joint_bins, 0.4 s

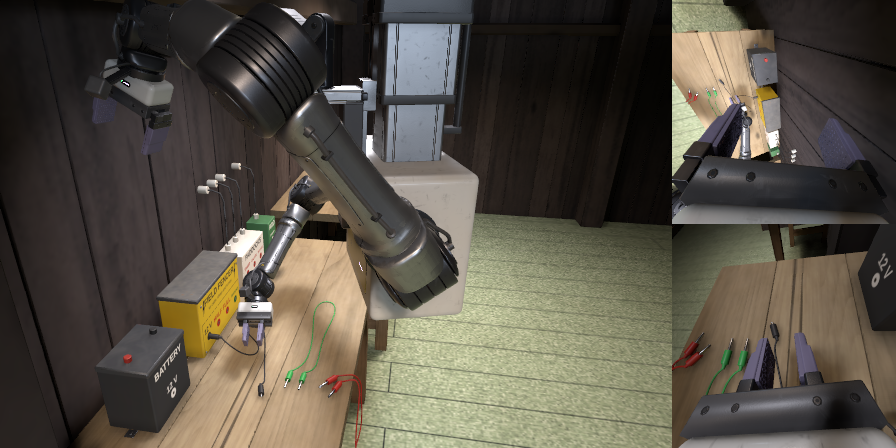R joints 34 65 -86 105 -32 27 -116, 332 -227 107, 10 87 -48, 99 -12 0, 28. L joints 146 21 -110 91 125 -74 125, 486 31 735, 38 -18 -91, 79 -45 42, 94. Torso joints 558. Base. Camera 243 834 887, -12 -91 -39, -99 13 0

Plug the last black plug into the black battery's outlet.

130 107 122 105 113 153 123 75 128 128 128 128 128 128 128 255 128 128 128 128
